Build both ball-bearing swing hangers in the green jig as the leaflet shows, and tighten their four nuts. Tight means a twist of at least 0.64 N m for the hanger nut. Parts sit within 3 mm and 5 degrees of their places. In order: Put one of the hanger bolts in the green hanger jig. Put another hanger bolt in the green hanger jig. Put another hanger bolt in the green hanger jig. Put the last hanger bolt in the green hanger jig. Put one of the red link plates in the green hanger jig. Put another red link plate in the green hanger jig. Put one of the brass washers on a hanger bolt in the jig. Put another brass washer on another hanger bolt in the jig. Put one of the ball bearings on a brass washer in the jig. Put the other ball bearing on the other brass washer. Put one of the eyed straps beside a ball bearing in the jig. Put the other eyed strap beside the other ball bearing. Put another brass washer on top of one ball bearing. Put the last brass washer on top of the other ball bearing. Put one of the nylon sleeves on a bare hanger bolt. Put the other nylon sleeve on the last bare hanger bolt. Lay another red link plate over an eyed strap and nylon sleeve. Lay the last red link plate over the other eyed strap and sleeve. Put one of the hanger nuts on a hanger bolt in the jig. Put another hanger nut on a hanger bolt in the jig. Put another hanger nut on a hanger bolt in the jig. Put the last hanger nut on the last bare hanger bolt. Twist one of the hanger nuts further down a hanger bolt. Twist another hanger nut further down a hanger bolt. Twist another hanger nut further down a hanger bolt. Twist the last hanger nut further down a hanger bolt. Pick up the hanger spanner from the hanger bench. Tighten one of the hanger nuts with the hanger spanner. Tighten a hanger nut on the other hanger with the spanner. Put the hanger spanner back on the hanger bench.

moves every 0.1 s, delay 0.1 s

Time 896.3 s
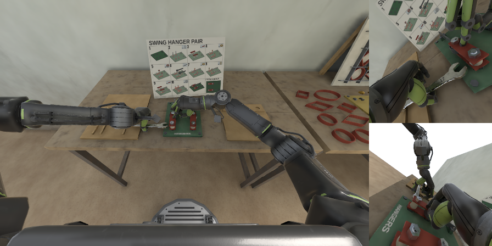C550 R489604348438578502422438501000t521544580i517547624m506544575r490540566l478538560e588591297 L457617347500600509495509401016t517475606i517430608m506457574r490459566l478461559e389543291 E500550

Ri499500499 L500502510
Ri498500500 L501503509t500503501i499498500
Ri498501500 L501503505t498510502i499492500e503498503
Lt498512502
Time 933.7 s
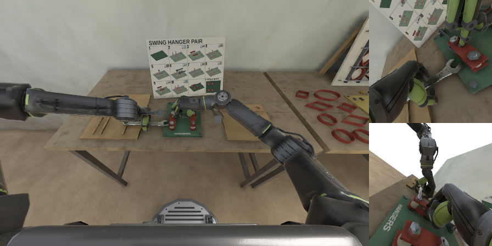C550 R489605348438578501422438501000t521544580i517551625m506544575r490540566l478538560e588591296 L457616345495600498498498400016t517475606i517431608m507456574r490459564l478461558e393536294 E500550

Lr500500502l500500502
L499500499501500499500r500501501
L499500499503500498500r500501501
L499500500503500498500r500501501l501500501
L499500500503500498500
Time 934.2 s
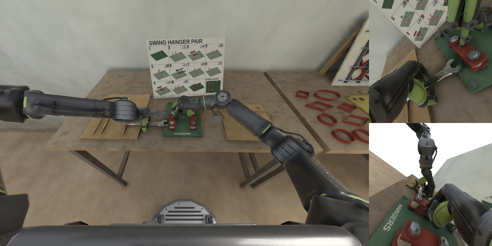C550 R489605348438578501422438501000t521544580i517551625m506544575r490540566l478538560e588591296 L457616345497600501498501400016t517475606i517431608m507456574r490460566l478461559e392537293 E500550

L499501499503500498500
L499501499503500498500
hold
L500499500501500500500
